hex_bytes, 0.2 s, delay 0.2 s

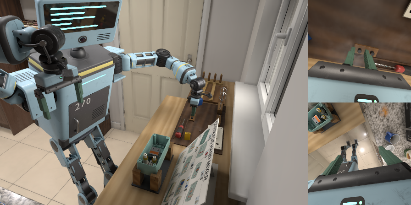R -278 343 561, 0 100 0, -55 0 -83, 110. L 267 724 1125, -1 100 1, -32 0 -95, 28. Base. Camera 760, 1 50 87, 100 -2 0

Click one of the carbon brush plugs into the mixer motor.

800800800800800800000800800800800800800BF7800800800
